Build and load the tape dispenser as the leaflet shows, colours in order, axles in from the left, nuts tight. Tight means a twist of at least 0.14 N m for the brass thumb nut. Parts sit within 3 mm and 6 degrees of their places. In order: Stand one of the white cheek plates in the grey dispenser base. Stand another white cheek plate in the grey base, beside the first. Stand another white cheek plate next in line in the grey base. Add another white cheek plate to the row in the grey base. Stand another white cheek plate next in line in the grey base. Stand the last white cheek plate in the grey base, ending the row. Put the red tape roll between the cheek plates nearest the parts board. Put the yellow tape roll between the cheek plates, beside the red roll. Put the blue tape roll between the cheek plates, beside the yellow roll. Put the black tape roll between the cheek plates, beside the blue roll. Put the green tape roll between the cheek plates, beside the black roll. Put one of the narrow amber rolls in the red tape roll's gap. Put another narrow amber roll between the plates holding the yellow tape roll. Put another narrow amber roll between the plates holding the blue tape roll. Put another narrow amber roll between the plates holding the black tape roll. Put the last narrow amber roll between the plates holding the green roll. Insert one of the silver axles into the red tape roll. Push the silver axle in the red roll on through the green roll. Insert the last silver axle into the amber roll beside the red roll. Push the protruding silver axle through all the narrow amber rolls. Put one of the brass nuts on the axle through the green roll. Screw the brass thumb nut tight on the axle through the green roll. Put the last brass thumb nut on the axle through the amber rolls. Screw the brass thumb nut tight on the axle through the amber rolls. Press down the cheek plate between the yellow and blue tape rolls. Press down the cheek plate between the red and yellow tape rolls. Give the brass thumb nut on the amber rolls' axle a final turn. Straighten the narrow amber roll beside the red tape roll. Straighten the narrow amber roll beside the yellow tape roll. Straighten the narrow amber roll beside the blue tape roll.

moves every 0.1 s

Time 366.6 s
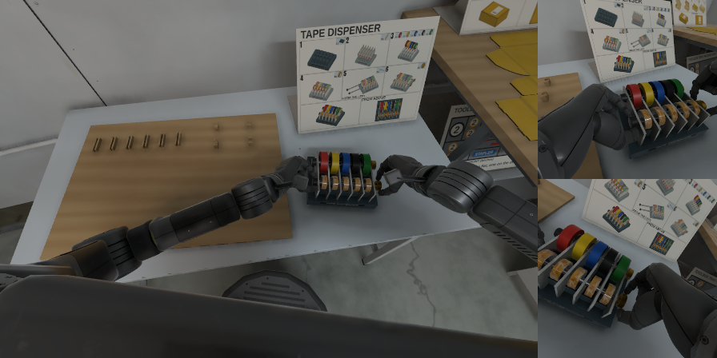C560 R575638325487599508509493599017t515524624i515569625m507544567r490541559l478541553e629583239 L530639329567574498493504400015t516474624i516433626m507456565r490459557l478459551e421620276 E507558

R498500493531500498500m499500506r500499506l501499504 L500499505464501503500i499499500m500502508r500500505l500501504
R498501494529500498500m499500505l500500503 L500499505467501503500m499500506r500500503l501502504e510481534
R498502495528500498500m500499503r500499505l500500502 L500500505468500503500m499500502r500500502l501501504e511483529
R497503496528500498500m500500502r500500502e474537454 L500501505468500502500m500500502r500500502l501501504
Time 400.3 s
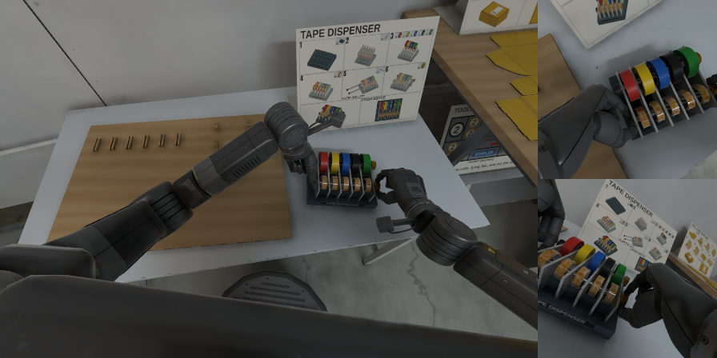C560 R573639324489589544507456590009t515529624i515562625m507544568r490540560l479539554e626591221 L531640329533579449493448415006t515469624i516439625m507456570r490460561l479460555e446611296 E507558

Rt504531487i506471486m500500497l500500498 Lm500500497r500500497l500500498
Rt503529488i505473488m500500497r500501498l500501498
Rt503528489i505474489m500500497 L499498500m500500497r500499497l500499498
hold
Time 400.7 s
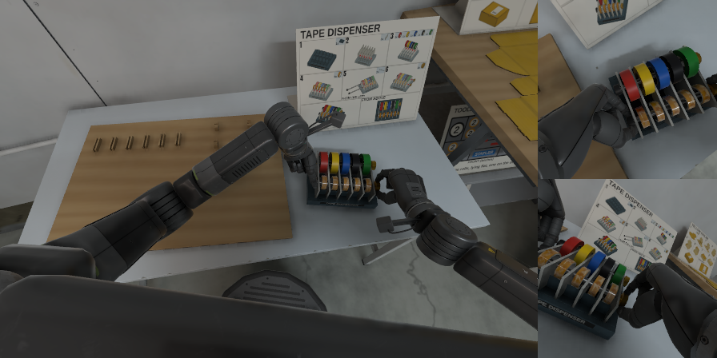C560 R573639324489589544507456590009t515529624i515562625m507544565r491541557l479540552e626591221 L531639329533579449493448415006t515469624i516439625m507456566r490460558l479460553e446611296 E507558

Rt503527490i505475489m500501498r499501499l500501499 Lm500500497l500499498
Lm500499498r499499499
Rt503526490i505475490r499501499l500501499
R499499501498500500500r500502499 L499499499502500500500
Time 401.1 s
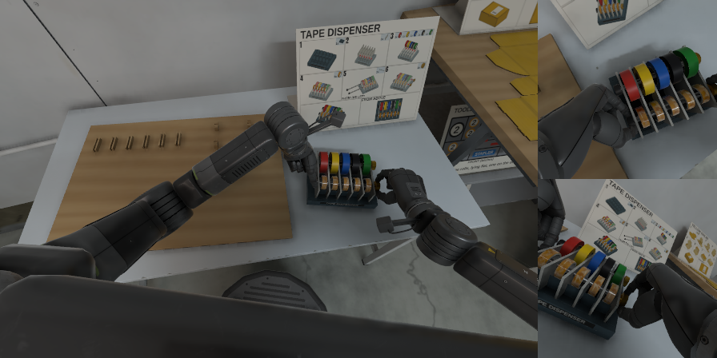C560 R573639324489589544507456590010t515529624i515563625m507545563r490542556l478541551e626591221 L531639329533579449493448415006t515469624i516439625m507455563r490459557l478459551e446611296 E507558

R499499501495500500500t503527489i505474489 L499499499505500500500m500499499r500498499
R499498502489500500500t503528489 L499499498511500499500
R499498503483500501500 L499498497517500498500
R499498503481500502500t503529488i505473488 L499498497518500498500
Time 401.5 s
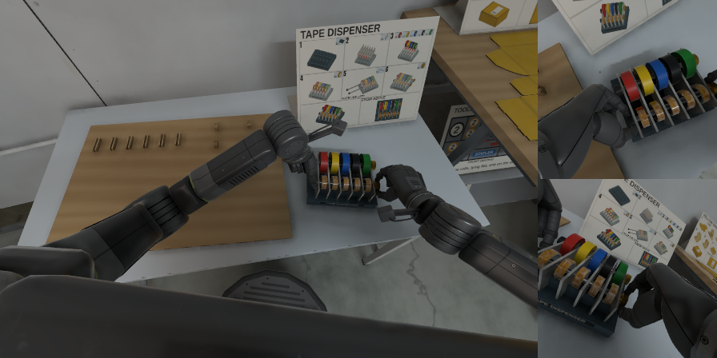C560 R573639325489594531508470595010t515529624i515562625m507545563r490543556l478542551e628588227 L531639329534585461492461408006t516468624i516438626m507455563r490457556l478459551e443613294 E507558

R499498502485500501500t503530488 L499498498514500499500
R499498501491500501500 L499499499509500499500t504467485i507536481
Rt504532487i505472488
hold
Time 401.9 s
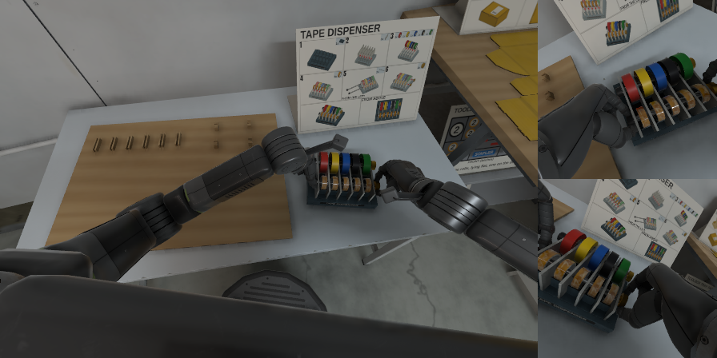C560 R573639325487598518508483598010t515528624i516562625m507545563r490543556l478542551e629586233 L531639329535589473492474404006t516467623i515437626m507455563r490457556l478459551e440614291 E507558

Rt503531487i505473488
hold
Rt503530488i505474489
hold
hold
R499498499
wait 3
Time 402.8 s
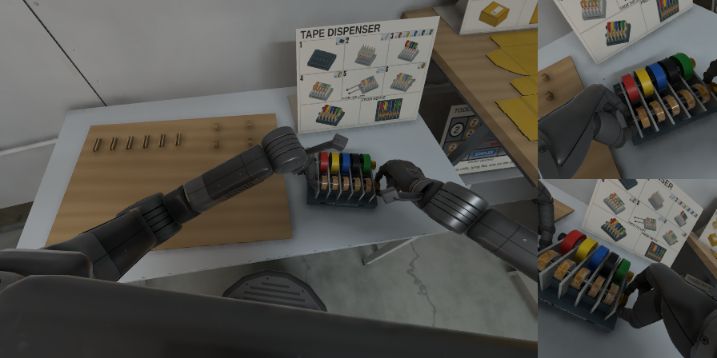C560 R573639325487598518508483598010t515528624i515562625m507545563r490543556l478542551e629586232 L531639329535589472492474404006t516467623i515438626m507455563r490457556l478459551e440614291 E507558

R499499500496499500500e502495507 L499499499504499500500
R499499501492499500500 L499499499507499500500e495500499
R499499501491500500500 L499499498509500499500
R499499501491500500500 L499498499509500499500i507537480
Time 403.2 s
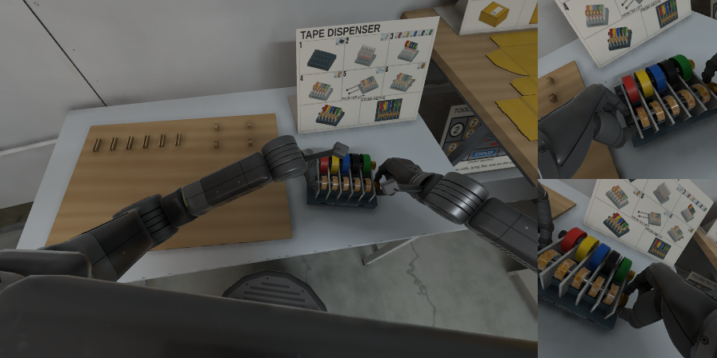C560 R573639325487599509508492599010t515528624i515562625m507545563r490543556l478542551e629585236 L531639328536591481492482402006t516467623i515438626m507455563r490457556l478459551e439615291 E507558

hold
Lt503467485i508537480
Li505525485
Lt503481492i504519491l500499500
